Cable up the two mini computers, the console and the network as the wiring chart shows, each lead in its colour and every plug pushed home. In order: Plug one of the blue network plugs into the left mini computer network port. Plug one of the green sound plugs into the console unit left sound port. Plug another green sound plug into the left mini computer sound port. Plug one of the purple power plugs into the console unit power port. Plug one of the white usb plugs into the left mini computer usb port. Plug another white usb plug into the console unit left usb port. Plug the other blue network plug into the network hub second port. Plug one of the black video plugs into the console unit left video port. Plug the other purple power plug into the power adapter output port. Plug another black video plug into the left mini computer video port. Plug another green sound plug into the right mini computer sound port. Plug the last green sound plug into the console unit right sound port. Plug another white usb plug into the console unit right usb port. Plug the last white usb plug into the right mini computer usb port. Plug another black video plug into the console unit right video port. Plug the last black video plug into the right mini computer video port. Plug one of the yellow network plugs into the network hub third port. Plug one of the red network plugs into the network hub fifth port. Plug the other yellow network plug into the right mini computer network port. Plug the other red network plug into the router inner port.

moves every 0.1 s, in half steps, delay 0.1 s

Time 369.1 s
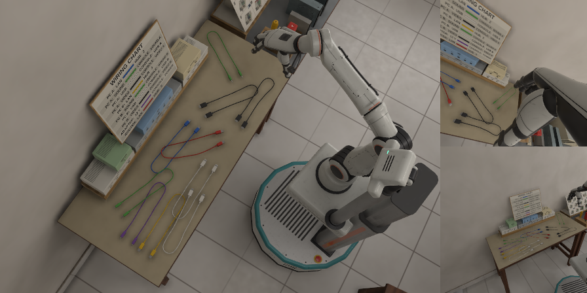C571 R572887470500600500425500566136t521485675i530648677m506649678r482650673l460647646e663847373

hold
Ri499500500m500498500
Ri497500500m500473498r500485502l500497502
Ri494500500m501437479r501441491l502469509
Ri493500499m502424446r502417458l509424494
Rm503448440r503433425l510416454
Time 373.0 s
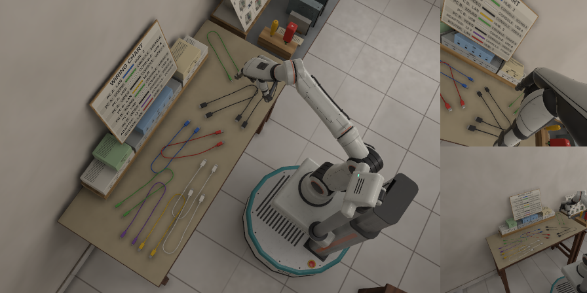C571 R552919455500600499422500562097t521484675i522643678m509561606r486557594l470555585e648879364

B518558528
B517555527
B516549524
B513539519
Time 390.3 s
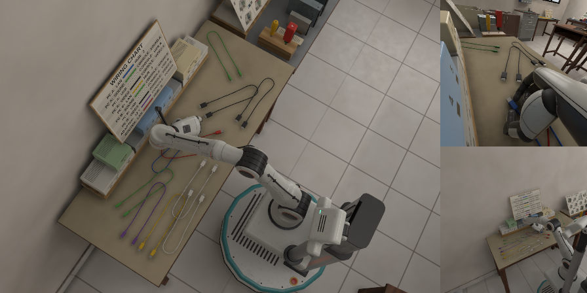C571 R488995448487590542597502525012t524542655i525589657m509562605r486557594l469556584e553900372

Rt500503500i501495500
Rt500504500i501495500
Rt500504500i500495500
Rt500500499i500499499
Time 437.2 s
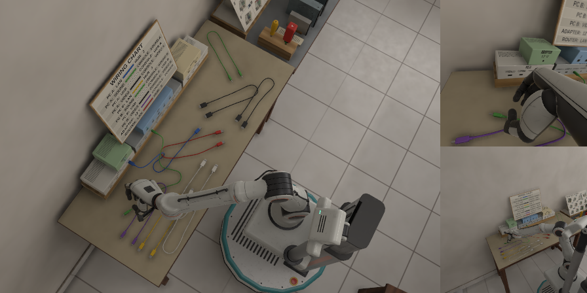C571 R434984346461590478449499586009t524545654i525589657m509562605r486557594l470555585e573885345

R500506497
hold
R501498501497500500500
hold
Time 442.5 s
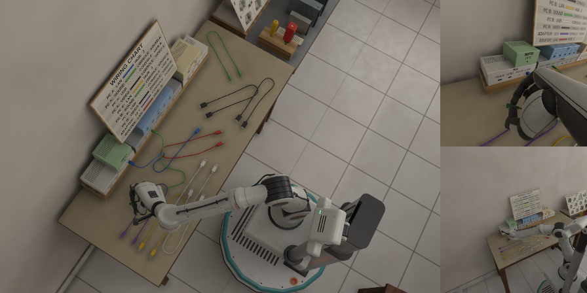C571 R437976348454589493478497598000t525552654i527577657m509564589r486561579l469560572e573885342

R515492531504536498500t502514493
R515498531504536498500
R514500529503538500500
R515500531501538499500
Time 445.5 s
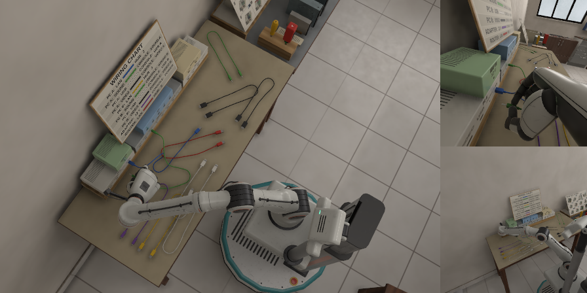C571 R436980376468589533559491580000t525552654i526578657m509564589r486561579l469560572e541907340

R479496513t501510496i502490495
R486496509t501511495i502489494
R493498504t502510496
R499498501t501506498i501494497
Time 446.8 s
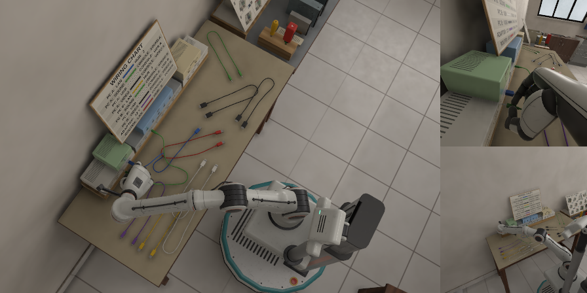C571 R429979380468588533559491580000t525552654i526578657m509564589r486561579l469560572e536913341

Rt502507497i502492496
Rt502509496i502491495
R499498504t503510495i502489494
Rt503512495i502488493
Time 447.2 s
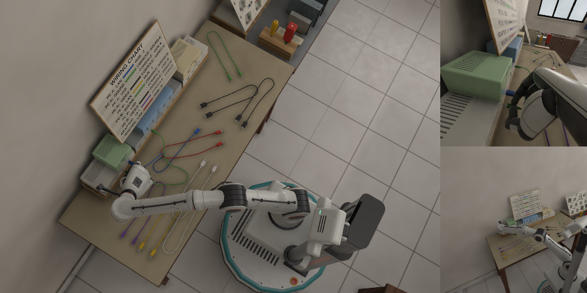C571 R429979380468588533559491580000t524552654i527578657m509564589r486561579l469560572e536913342

Rt503513494i502487492
Rt504514494i503486492
hold
R499496501
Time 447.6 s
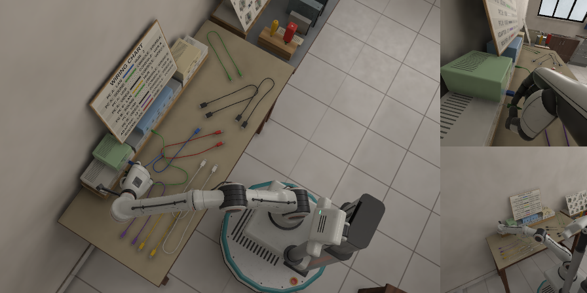C571 R429979380467588533559492580000t524552654i526578657m509564589r486561579l469560572e536913342

R497496500
R499496501
R499494504
R497492503
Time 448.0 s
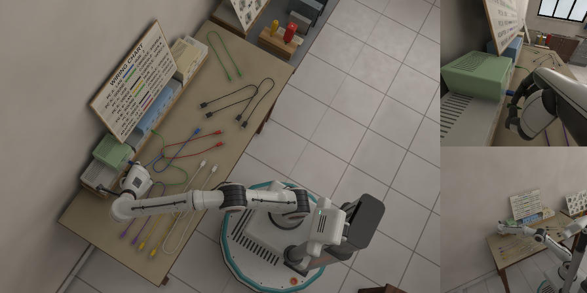C571 R429979380468588533559492580000t525552654i527578657m509564589r486561579l469560572e536913341

R496494499
R500498500
R502502504
R502500507
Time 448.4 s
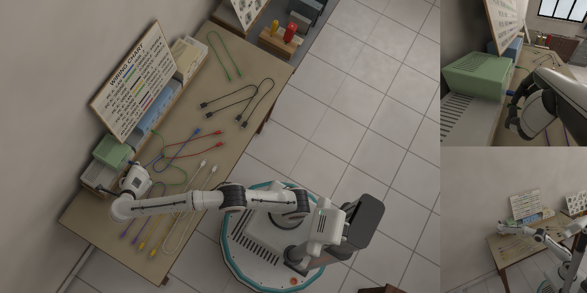C571 R429979380468588534559491580000t525552654i527578657m509564589r486561579l469560572e536914341

hold
hold
hold
R500500503
R500500503500502500500
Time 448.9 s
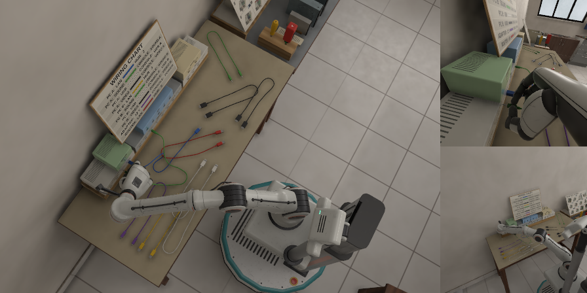C571 R429979380467588533559492580000t525552654i527578657m509564589r486561579l469560572e536914341

R500502506
R503502508
R503502508
R500502503
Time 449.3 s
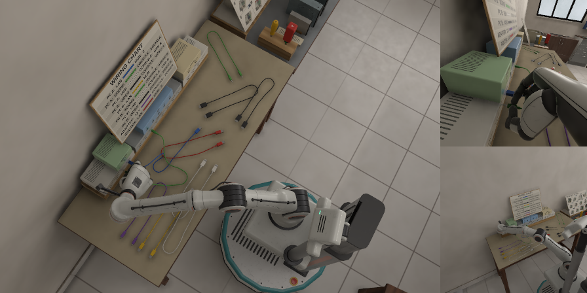C571 R429979380468588534560492580000t525552654i527578657m509564589r486561579l469560572e536914342

R501502501t503512495i501487493
R503500506t503507497i501492496
Rt503506497i501494496
R500500503i501493496
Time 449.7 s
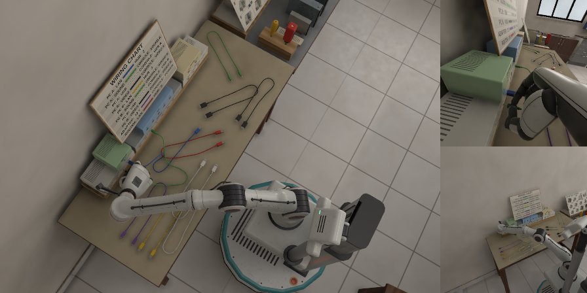C571 R429980381468588534560491580000t525552654i527577657m509564589r486561579l469560572e536914342

Rt502508496i501492495
R501496501t503510496i502491495
Rt502512495i502489494
R500496503t502513494i502488493
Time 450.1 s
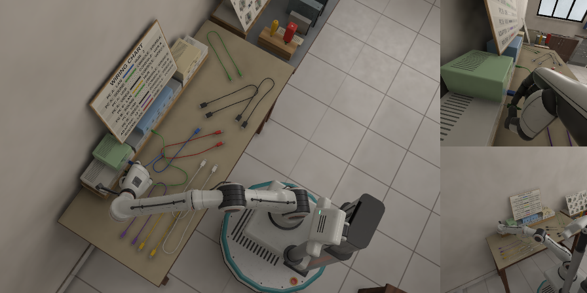C571 R429980381468588534560491580000t526552654i526577657m509564589r486561579l469560572e535914342

Rt503514493i503487492
Rt503513494i503488493
Rt503514493i503486492
hold
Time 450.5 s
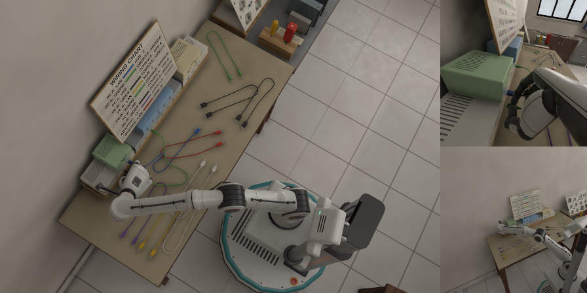C571 R429980381468588534560491579000t526552654i528577657m509564589r486561579l469560572e535914342

hold
Rt503516492i500483490m500500501
R495498506504500501500t504524487i501476484
R490500507507502501500t504526486i503475483
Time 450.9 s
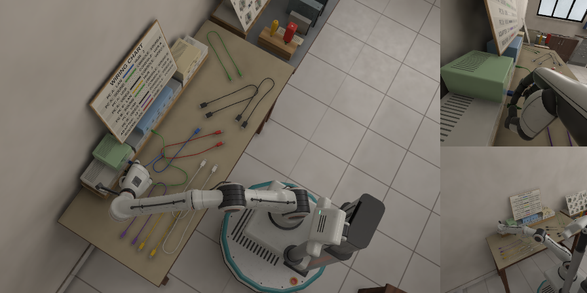C571 R428980381468588534560491579000t525552654i527577657m509564589r486561579l469560572e535914342

R490500507510506501500t506528484
R493500507509510503500i506474482m500500499
R490500507506510503500
R490500507504510501500
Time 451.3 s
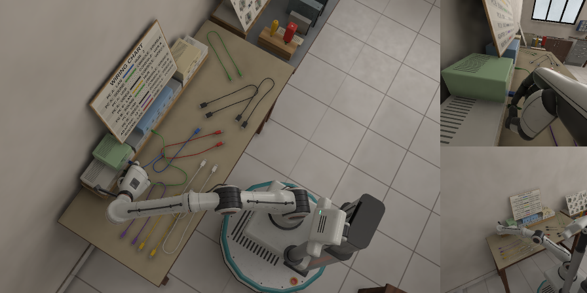C571 R427980382469586541564488575000t524553654i526578657m509564589r486561579l469560572e532919341

R492500509504508501500
R490500510503508503500t505527485i506473481
R492500509501508501500
R495500509500506500500
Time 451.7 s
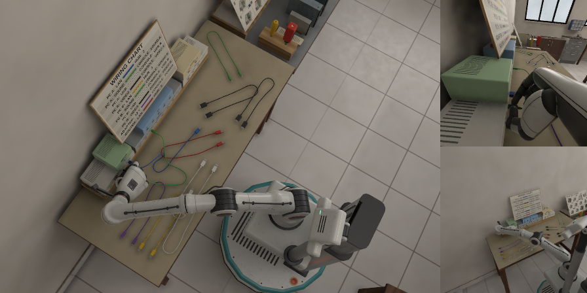C571 R426980383470584545569487571000t523553654i526578658m509564589r486561579l469560572e528926340

R495502509500506500500
R493502510
R495504509501504501500
R496504510
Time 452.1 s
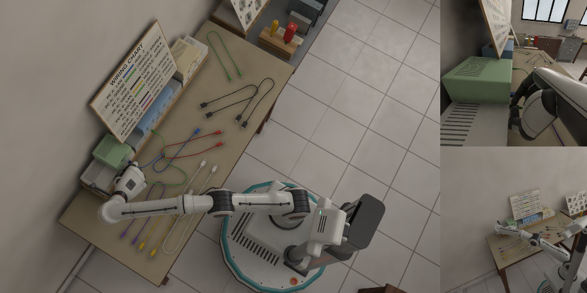C571 R425979383472584546572487569000t520554653i526578658m509564589r486561579l469560572e526931340

hold
hold
R503502503t504513494i503485491
R504502504t501500500i500499500
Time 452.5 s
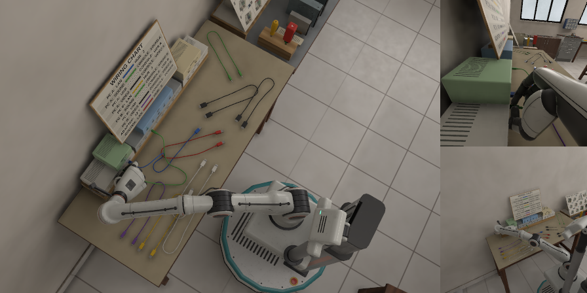C571 R425979383472584546572487568000t520554653i526578658m509564589r486561579l469560572e525932340

R503504506499500499500t499499500i499501500
Rt500498500i499502500
R507502501t500498500i500503500
R513498495t501497500i500503500
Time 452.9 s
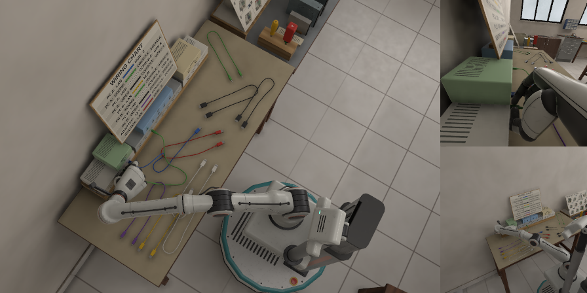C571 R425980383472584546572487568000t520552653i526579658m509564589r486561579l469560572e525931341

R525478488t502493501i499509500m500498506r500498505l501497503
R539456479497500500500t503494501i498509499m500497510l500498504
R558444467492500503500t503498501i499504499m500497511r500496506l501497508
R574446459487502502500t502500500m499500509r500498507l500499505
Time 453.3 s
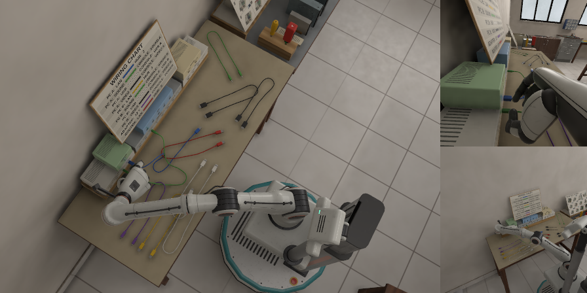C571 R431974380471585545572488568008t522545654i525588657m509561597r486559584l469557576e530923340

R582450456484502502500t501499500i500500499m499501506r500499506
R581456455483502501500t501499500m500500503r500501505l501500502
R567464464486502500500m500500502r500500503l501500502
R551472471490502499500r500500503l501500502
